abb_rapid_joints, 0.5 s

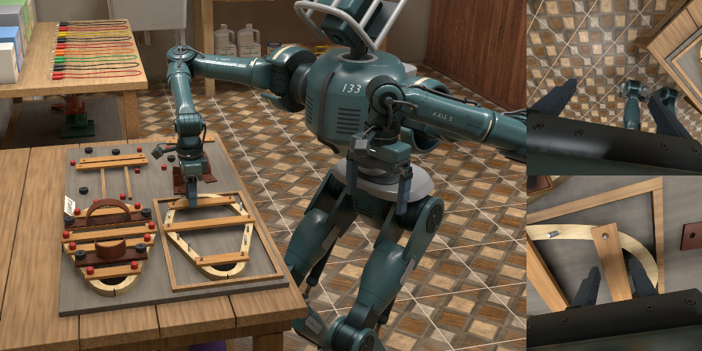R joints 100 64 -116 123 -96 73 89, 368 -264 53, 1 0 -100, -50 -87 -1, 45. L joints 118 72 -93 111 107 -108 42, 380 342 274, 0 0 -100, 0 -100 0, 110. Torso joints 256. Base. Camera 1371 1055 855, -63 -66 -41, -72 69 0
T_ROB_R: MoveAbsJ [99.6,64.0,-115.7,123.0,-96.1,73.1,88.9], vmax, fine, tool0;
T_ROB_R: g_MoveTo 44.7;
T_ROB_L: MoveAbsJ [117.5,71.5,-93.5,110.7,106.6,-107.7,41.5], vmax, fine, tool0;
T_ROB_L: g_MoveTo 110.0;
Set_torso [256.4];
Set_base [0.0,0.0,0.0];

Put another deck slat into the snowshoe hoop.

T_ROB_R: MoveAbsJ [105.7,86.8,-112.8,131.2,-94.2,83.7,75.0], vmax, fine, tool0;
T_ROB_R: g_MoveTo 49.7;
Set_base [-0.1,-0.1,0.0];
